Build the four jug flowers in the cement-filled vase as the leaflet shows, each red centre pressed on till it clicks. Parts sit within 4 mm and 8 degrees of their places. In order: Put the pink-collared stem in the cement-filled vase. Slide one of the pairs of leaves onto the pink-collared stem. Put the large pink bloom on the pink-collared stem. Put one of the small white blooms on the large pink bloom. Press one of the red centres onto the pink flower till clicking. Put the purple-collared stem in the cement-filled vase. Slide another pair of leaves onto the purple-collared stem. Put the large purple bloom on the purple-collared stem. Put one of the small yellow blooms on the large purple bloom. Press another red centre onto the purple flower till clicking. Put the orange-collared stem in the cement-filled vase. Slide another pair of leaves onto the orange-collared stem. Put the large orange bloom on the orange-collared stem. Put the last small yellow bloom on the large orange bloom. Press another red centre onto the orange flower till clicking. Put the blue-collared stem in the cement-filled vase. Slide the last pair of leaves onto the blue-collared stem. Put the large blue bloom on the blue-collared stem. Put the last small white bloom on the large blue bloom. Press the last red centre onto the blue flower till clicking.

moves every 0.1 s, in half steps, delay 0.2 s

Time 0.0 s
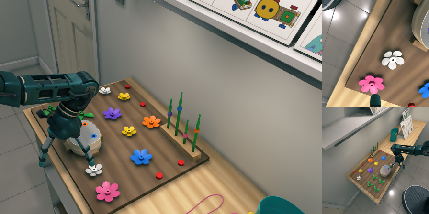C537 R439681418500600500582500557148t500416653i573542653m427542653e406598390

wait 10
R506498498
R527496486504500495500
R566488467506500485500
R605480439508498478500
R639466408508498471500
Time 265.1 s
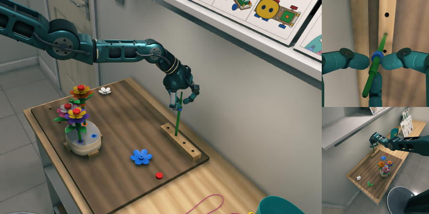C537 R528663466519598506403519489019t500482637i515509636m485509637e438595441

Rt500506500i496498500m505497500
hold
Rt500505500i496498500m505497500
Rt500505500i496498500m505497500
Rt500500499i499500499m501499499
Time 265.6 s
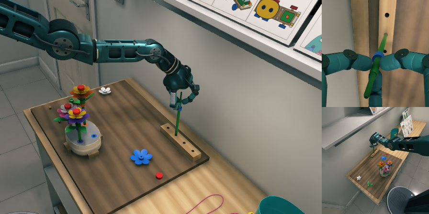C537 R528662466519598506403520489011t500487637i512507636m489507637e438595441

Rt500503496i495497495m505497495
Rt500507494i490494492m510495491
R500498500t500509493i488493490m512493489
R500480500500500503500i488493491m512493490
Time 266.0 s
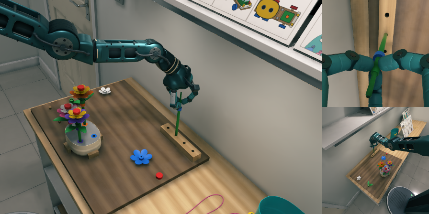C537 R528662466519598506403520489007t500489636i511506636m491505637e438595441

R501462502498500504500t500508494
R501454502499500506500
R500460500499498506500
R502476499498498504500t500507495
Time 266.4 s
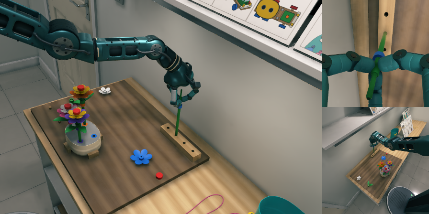C537 R528659466517598505402518489006t500490635i511506636m491505636e438595441

hold
R498500501
hold
hold
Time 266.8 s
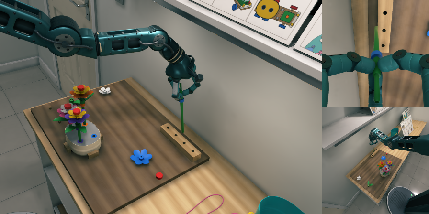C537 R528653466514599504402515488005t500491635i511506636m491505636e439593441

hold
R500490500e500490500
R500474500e500474500
R500464500e500462500
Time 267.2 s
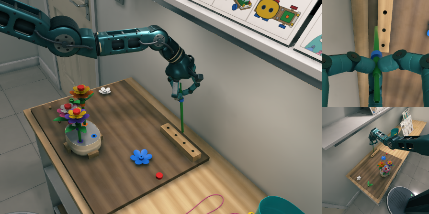C537 R527653467514599504402515488005t500491635i511506636m491505636e439593442

R500466500e500464500
R499478498e500478500
R500492500
hold
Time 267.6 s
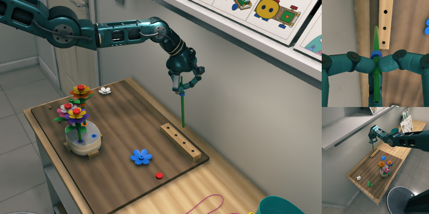C537 R528646467514599504402515488005t500491635i511506636m491505636e439586442

hold
Rt500506497i487493490m513494490
hold
R489498498
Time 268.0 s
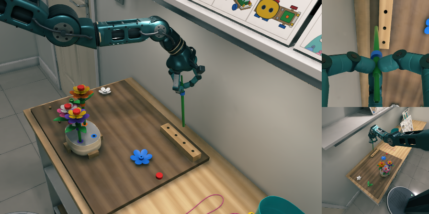C537 R528646467514599504402515488005t500491635i511506636m491505636e439585442

R471498495
R446500488
R425498484
R408498482i487493490m513494490
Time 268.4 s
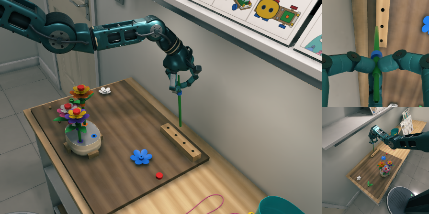C537 R524645466514599504402515488005t500491635i511506636m491505636e436590441

R398496482i487493490m513494489
R396496481500506503500i487493490m513494489
R394498480502520506500i487493490m513494489
R396500478503534510500i487493490m513494489
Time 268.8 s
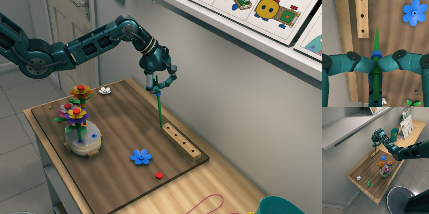C537 R507645462515599504402516488005t500491635i511506636m491505636e421608437

R397498480502544513500i487493490m513494489
R396498481501552514500i487494490m513494489
R396498481501556514500t500505497m513494489
R397496480501554514500m513494489
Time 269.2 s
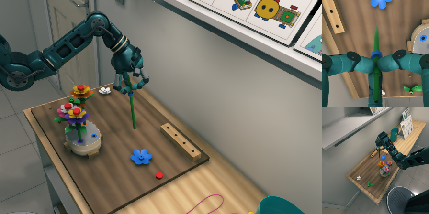C537 R481644457510599503402510515005t500491635i511506636m491505636e406618434

R403496481500548513500m513494489
R415498484497538510500i487494489m513494489
R438500487498522507500i487494489m513494489
R462500493i487494489m513494489
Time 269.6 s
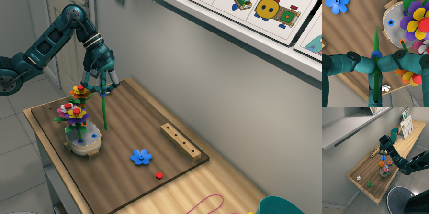C537 R459643453503600502413502550005t500490635i511506636m491505636e396623433

R483500498i487494489m513494489
Ri487494489m513494489
R500500500500500503500i487494489m513494489
Ri487494489m513494489
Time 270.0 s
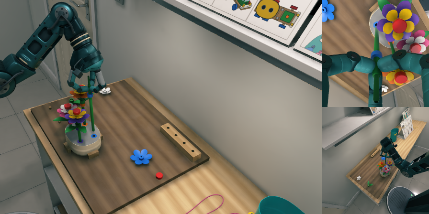C537 R452643451502600501417501555005t500490635i511506636m491505636e391624432

Ri487494490m513495489
R500504500t500505498i487494490m514495489
R498514501499500498500i487494489m514495489
R498520501i487494489m514495489
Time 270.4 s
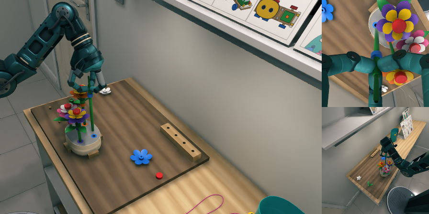C537 R452643451500600501417500555005t500490635i511506636m491505636e391624432

R501520502499500498500i487494489m514495489
R500518500i487494489m514495489
Ri487494489m514495489
R500502500i487494489m514495489
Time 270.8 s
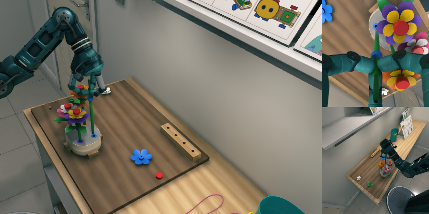C537 R452647452501600500417501555005t500490635i511506636m491505636e390625432

Ri486494489m514495489
Ri486494489m514495489
R500502500i486494489m514495489
R502506499i486494489m514495489
R502510499i486494489m514495489
R502510499i486494489m514495489
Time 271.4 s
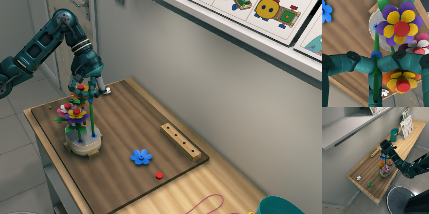C537 R452648452501600500417501555005t500490635i511506636m491505636e389625431

R500510500i486494489m514495489
R500510500i486494489m514495489
R500512500i486494489m514495489
R500512500i486494489m514495489
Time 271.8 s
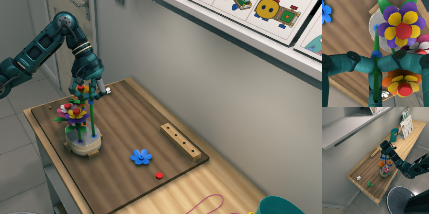C537 R452650451501600500417501555005t500490635i511506636m491505636e388625431

R500512500i486494489m514495489
R500510500i486494489m514495489
R500510500i486494489m514495489
R500512500i486494489m514495489
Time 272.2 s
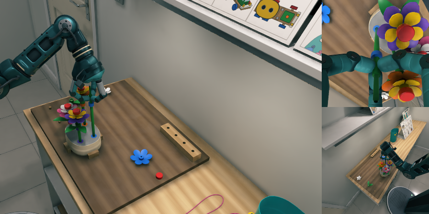C537 R452653451501600500417501555005t500490635i511506636m491505636e387626430

R500512500i486494489m514495489
R500510500i486494489m514495489
R500510500i486494489m514495489
R500512500i486494489m514495489
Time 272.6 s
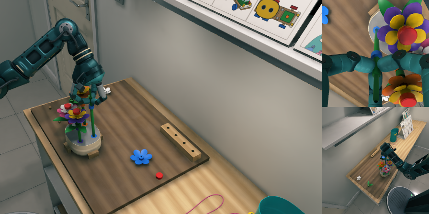C537 R452655451501600500417501555005t500490635i511506636m491505636e386626429

R500510500i486494489m514495489
Ri486494489m514495489
Ri486494489m514495489
Ri486494489m514495489
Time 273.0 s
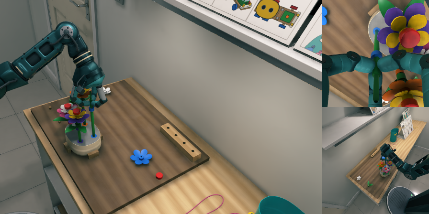C537 R452657452501600500417501555005t500490635i511506636m491505636e385626429

Ri486494489m514495489
Rt500503499i491496494m509497494
Rt500501500i498499499m502499499
Rt500499500i501500500m499500500
Rt500498500i501501500m499501500
Rt500498500i502501500m498501500
Rt500497500i502501500m498501500
Rt500494500i505503500m495503500
Ri503502500
hold
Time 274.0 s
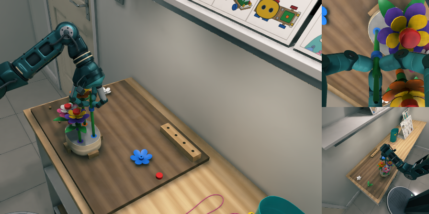C537 R452658451501600500417501555012t500487636i513508636m488507636e385626429

hold
R500494500
R500478500
R500458500
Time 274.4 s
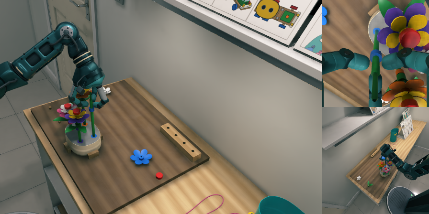C537 R452657451501600500417501555019t500482636i516509636m485509636e385626429

R500442500
R500438500
R500450500
R500468500
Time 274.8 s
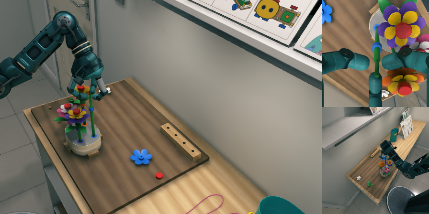C537 R452649451502600500417501555020t500482636i516509636m484509636e388625431

R501484502
R500496500
hold
hold
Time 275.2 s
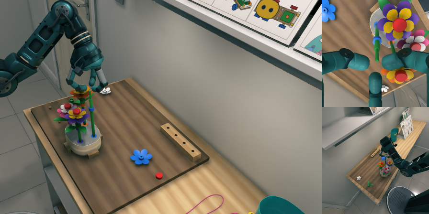C537 R452642452502600500417501555020t500482636i516509636m484509636e392624433

R494488512
R486480525500498500500
R473496550499492498500
R460520573500484497500
R453536583500470500500
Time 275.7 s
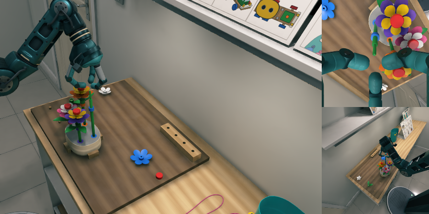C537 R451640454502600500416501555020t500482636i516509636m484509636e393623435

R451544585500460503500
R451546585501454504500
R453546583502452503500
R453548583501450502500
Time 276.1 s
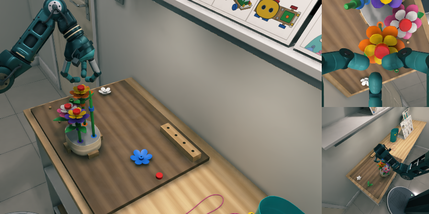C537 R441646471502600500407502537020t500482636i516509636m484509636e386625437

R453548583503450500500
R451546585504450502500
R451546585504452502500
R454548585503452500500
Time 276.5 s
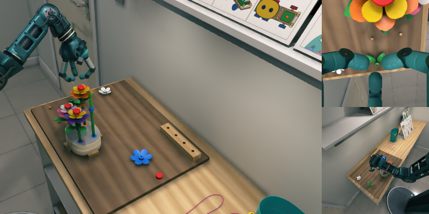C537 R431656489500600500400500501020t500482636i516509636m484509636e381625438

R456554581503452500500
R460564573504458502500
R465576564504466502500
R475584546503478500500
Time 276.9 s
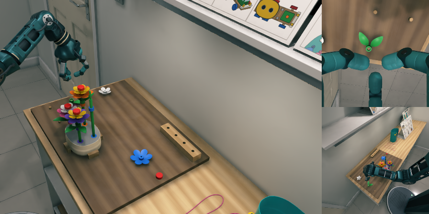C537 R421667507499600500406500466020t500482636i516509636m484509636e379625442

R485586529504490499500
R494570515504496499500
R499546506
R500524500
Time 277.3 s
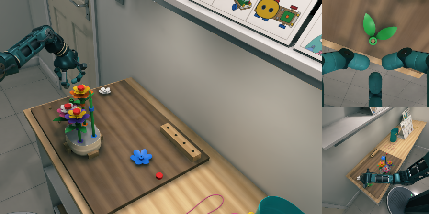C537 R415685517499600501413499450020t500482636i516509636m484509636e378623445

R502508499
R502502499500500500500
R502500499
R502502499
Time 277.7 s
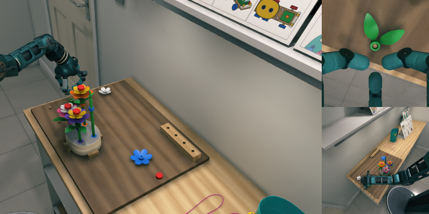C537 R414691518499600502414500449020t500482636i516509636m484509636e378623446

R500520500
R500540500
R501552502
R501556502500500500500
